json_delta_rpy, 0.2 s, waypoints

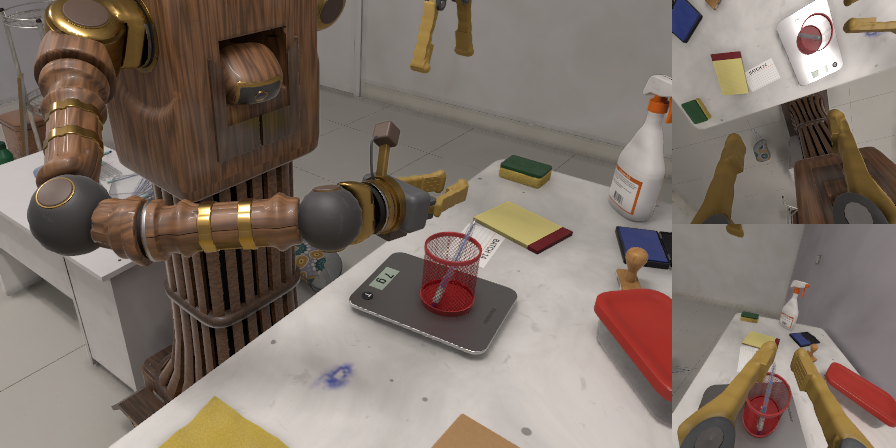R 544 -26 223, 9 98 -16, 100 -9 0, 20. L 425 122 345, 0 0 -100, 0 -100 0, 100. Camera 914 -640 591, -58 63 -52, 73 68 0

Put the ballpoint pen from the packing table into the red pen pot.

{"done": true}
